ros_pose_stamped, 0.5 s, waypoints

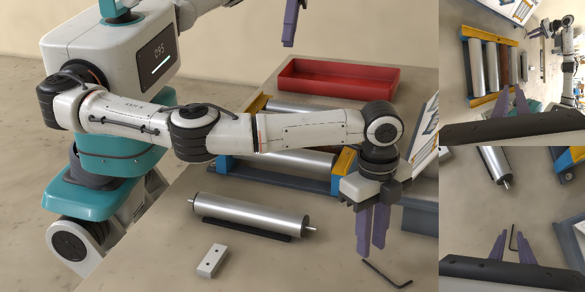R 644 -237 54, 0 0 -100, 65 76 0, 28. L 385 245 266, 0 -70 -71, 0 -71 70, 16. Base. Camera 677 -1054 755, -31 80 -51, 95 32 -8
right_pose: {position: {x: 0.6445, y: -0.2366, z: 0.0543}, orientation: {x: -0.345, y: -0.939, z: -0.002, w: 0.001}}
right_gripper: {position: 0.0278}
left_pose: {position: {x: 0.3854, y: 0.2447, z: 0.2655}, orientation: {x: 0.925, y: 0.002, z: -0.001, w: 0.381}}
left_gripper: {position: 0.0164}
base: {forward: 0.0000, left: 0.0000, turn_left: 0.000}

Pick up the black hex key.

right_pose: {position: {x: 0.6448, y: -0.2345, z: 0.0111}, orientation: {x: -0.349, y: -0.937, z: -0.002, w: 0.001}}
left_pose: {position: {x: 0.3852, y: 0.2445, z: 0.2656}, orientation: {x: 0.925, y: 0.001, z: 0.000, w: 0.381}}
base: {forward: -0.0001, left: 0.0000, turn_left: 0.000}
